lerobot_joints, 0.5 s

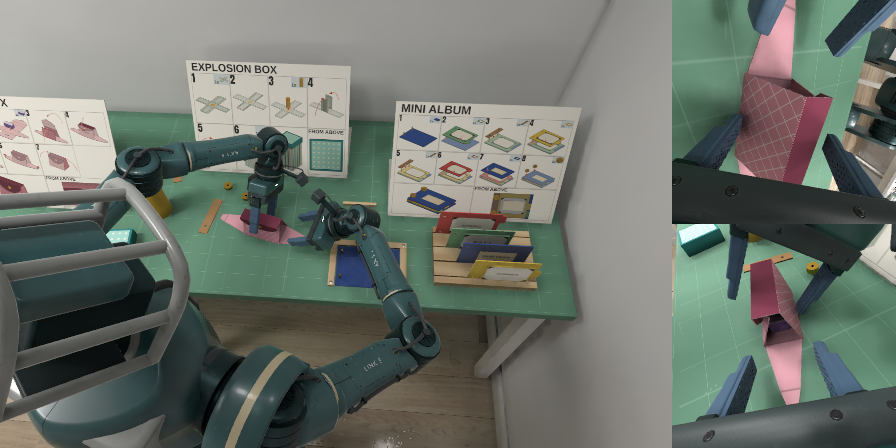R joints 55 30 -68 79 -73 58 -68, 491 -9 48, -8 79 -61, 99 11 0, 63. L joints 80 9 -101 47 -66 100 -48, 477 87 45, -56 -4 -83, -83 -8 56, 88. Torso joints 383. Base. Camera -4 -377 1056, 46 24 -85, 43 -90 -3
{"right_j1.pos": 54.6, "right_j2.pos": 30.0, "right_j3.pos": -68.1, "right_j4.pos": 78.9, "right_j5.pos": -72.7, "right_j6.pos": 58.5, "right_j7.pos": -67.9, "right_grip.pos": 57, "left_j1.pos": 79.9, "left_j2.pos": 9.2, "left_j3.pos": -101.0, "left_j4.pos": 46.7, "left_j5.pos": -66.1, "left_j6.pos": 99.5, "left_j7.pos": -47.8, "left_grip.pos": 80, "t1.pos": 382.8, "forward.pos": 0.0, "left.pos": 0.0, "turn_left.pos": 0.0}

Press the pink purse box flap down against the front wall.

{"right_j1.pos": 51.6, "right_j2.pos": 29.6, "right_j3.pos": -64.9, "right_j4.pos": 77.1, "right_j5.pos": -66.3, "right_j6.pos": 60.1, "right_j7.pos": -69.7, "right_grip.pos": 50, "left_j1.pos": 80.1, "left_j2.pos": 9.8, "left_j3.pos": -101.1, "left_j4.pos": 47.9, "left_j5.pos": -66.5, "left_j6.pos": 98.5, "left_j7.pos": -47.0, "left_grip.pos": 73, "t1.pos": 382.8, "forward.pos": 0.1, "left.pos": -0.1, "turn_left.pos": 0.0}
